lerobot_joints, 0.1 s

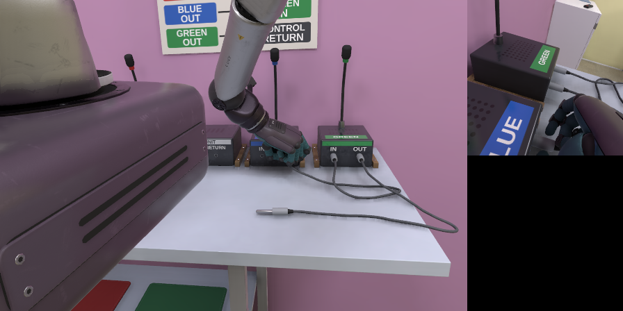R joints 19 83 41 70 70 -63 -21, 706 -67 20, 40 2 -92, 7 -100 0, 10, tips 17 29 106, 18 65 107, 6 43 73, -10 41 62, -21 39 58. Torso joints 761. Base. Camera -139 -214 328, 90 30 -32, 30 -95 -5
{"j1.pos": 19.1, "j2.pos": 83.2, "j3.pos": 40.8, "j4.pos": 69.6, "j5.pos": 70.1, "j6.pos": -63.4, "j7.pos": -20.5, "grip.pos": 11, "thumb_x.pos": 17.1, "thumb_y.pos": 29.0, "thumb_z.pos": 106.2, "index_x.pos": 17.5, "index_y.pos": 65.0, "index_z.pos": 107.3, "middle_x.pos": 6.2, "middle_y.pos": 43.2, "middle_z.pos": 73.2, "ring_x.pos": -9.6, "ring_y.pos": 40.5, "ring_z.pos": 62.3, "little_x.pos": -21.1, "little_y.pos": 38.6, "little_z.pos": 57.5, "t1.pos": 760.9, "forward.pos": 0.0, "left.pos": 0.0, "turn_left.pos": 0.0}

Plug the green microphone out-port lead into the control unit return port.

{"j1.pos": 19.2, "j2.pos": 83.1, "j3.pos": 40.8, "j4.pos": 69.9, "j5.pos": 70.1, "j6.pos": -63.5, "j7.pos": -20.4, "grip.pos": 10, "thumb_x.pos": 17.4, "thumb_y.pos": 28.4, "thumb_z.pos": 106.1, "index_x.pos": 17.6, "index_y.pos": 65.3, "index_z.pos": 107.3, "middle_x.pos": 6.2, "middle_y.pos": 43.6, "middle_z.pos": 74.1, "ring_x.pos": -9.6, "ring_y.pos": 40.5, "ring_z.pos": 64.3, "little_x.pos": -20.8, "little_y.pos": 38.6, "little_z.pos": 58.9, "t1.pos": 761.0, "forward.pos": 0.0, "left.pos": 0.0, "turn_left.pos": 0.0}
